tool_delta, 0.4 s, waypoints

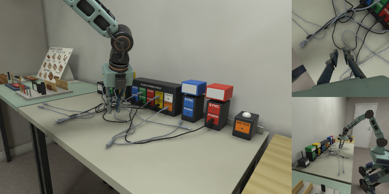R -120 242 699, -17 91 39, 92 0 40, 22. Base. Camera 312, 0 27 96, 100 -2 0

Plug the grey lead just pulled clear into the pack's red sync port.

R493497488481500541500 B500500500
